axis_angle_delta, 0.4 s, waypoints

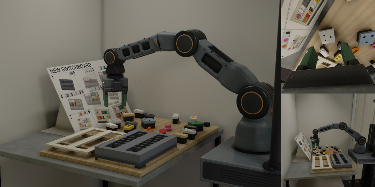R 648 -25 121, 0 0 -100, -68 -73 0, 63. Base. Camera -374 1537 504, 49 -85 -18, -86 -50 1

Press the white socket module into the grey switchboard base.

position: 0.1 0.0 -3.0; rotation: 0.18 -0.97 0.17 0.2
base: 0.0 0.0 0.0
